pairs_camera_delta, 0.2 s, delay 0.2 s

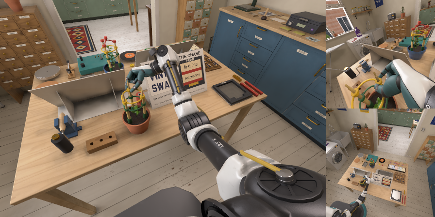R -153 -94 665, -50 86 6, -77 -47 43, 8, tips 16 30 124, 15 64 125, 7 44 67, -10 42 60, -21 40 54. Base. Head -27 47. Camera 671, 1 -67 -74

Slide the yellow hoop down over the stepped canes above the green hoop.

position x=+0 y=-1 z=+0 rotation rx=+0.1 ry=+0.0 rz=+0.0 grip=+6 thumb thumb_x=+0 thumb_y=-4 thumb_z=+0 index index_x=+0 index_y=+5 index_z=+0 middle middle_x=+0 middle_y=+0 middle_z=+0 ring ring_x=+0 ring_y=+0 ring_z=+0 little little_x=+1 little_y=+0 little_z=+1 | base forward=+0 left=+0 turn_left=+0.0
